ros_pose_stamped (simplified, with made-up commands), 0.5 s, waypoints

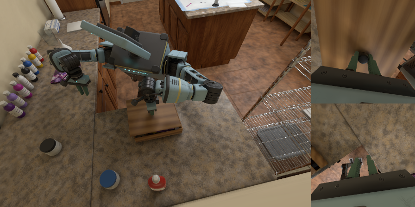R 441 -221 1094, 16 0 -99, 16 -99 2, 22. L 409 191 1034, 0 0 -100, -87 -49 0, 27. Base. Camera 825 398 1763, -53 -23 -82, -32 95 -5
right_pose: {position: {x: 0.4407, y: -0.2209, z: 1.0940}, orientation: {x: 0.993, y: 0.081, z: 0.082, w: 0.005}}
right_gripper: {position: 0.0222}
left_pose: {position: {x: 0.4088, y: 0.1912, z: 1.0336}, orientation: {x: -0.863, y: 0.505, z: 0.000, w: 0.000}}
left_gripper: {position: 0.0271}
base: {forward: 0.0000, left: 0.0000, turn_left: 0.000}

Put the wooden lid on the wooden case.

right_pose: {position: {x: 0.4406, y: -0.2210, z: 1.0940}, orientation: {x: 0.993, y: 0.081, z: 0.082, w: 0.005}}
left_pose: {position: {x: 0.4015, y: 0.2040, z: 1.0149}, orientation: {x: -0.863, y: 0.505, z: 0.001, w: 0.000}}
left_gripper: {position: 0.0196}
base: {forward: 0.0000, left: 0.0001, turn_left: -0.001}
